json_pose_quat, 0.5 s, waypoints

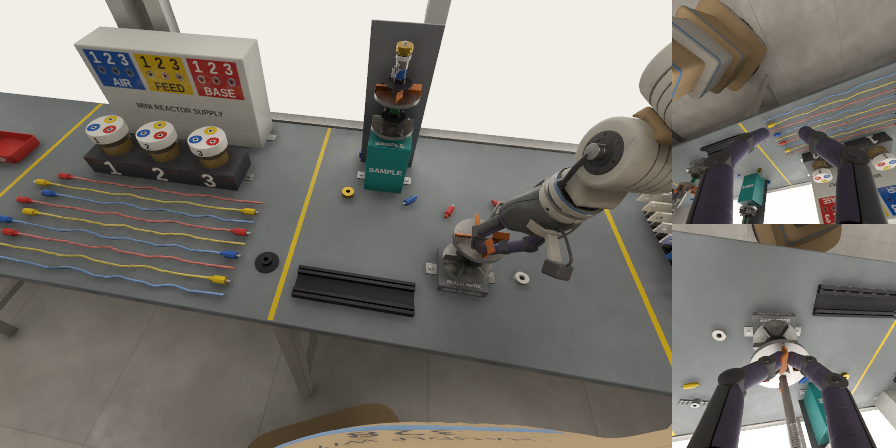R 308 -320 142, 24 9 -97, 36 92 18, 0, tips 0 -5 144, 0 8 146. L 337 309 269, 18 -18 -97, 71 70 0, 33, tips 0 25 146, 0 -25 147. Base. Head -14 52. Camera 92 -18 567, 60 -15 -79, -24 -97 0
{"right": {"position": [0.308, -0.320, 0.142], "rotation": [0.112, 0.193, 0.972, 0.068], "gripper": 0.000, "thumb": [0.000, -0.005, 0.144], "index": [0.000, 0.008, 0.146]}, "left": {"position": [0.337, 0.309, 0.269], "rotation": [0.121, 0.382, 0.915, -0.050], "gripper": 0.033, "thumb": [0.000, 0.025, 0.146], "index": [0.000, -0.025, 0.147]}, "base": [0.000, 0.000, 0.000], "head": [-0.245, 0.906]}

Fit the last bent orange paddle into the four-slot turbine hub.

{"right": {"position": [0.308, -0.320, 0.135], "thumb": [0.000, 0.006, 0.138], "index": [0.000, -0.012, 0.136]}, "left": {"position": [0.336, 0.309, 0.269], "gripper": 0.034}, "head": [-0.246, 0.903]}
